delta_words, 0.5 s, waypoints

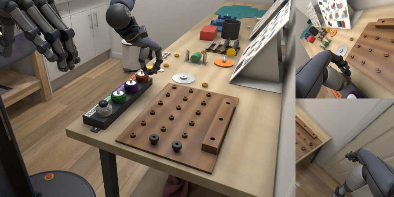R -169 140 369, 0 100 0, 96 0 -27, 96, tips 15 -12 123, 21 106 124, 4 106 125, -13 107 122, -28 104 102. L 7 369 810, 0 100 0, -82 0 -57, 18, tips 15 -29 124, 24 -62 125, 6 -63 125, -10 -42 57, -22 -41 51. Base. Camera 472, 0 51 86, 100 1 0

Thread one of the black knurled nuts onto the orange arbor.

R right 0 tipaway 0 L left 27 down 4 away 57 ccw 21 close 15t501489497i499506498m500505498r500500500l501500500 B500500500
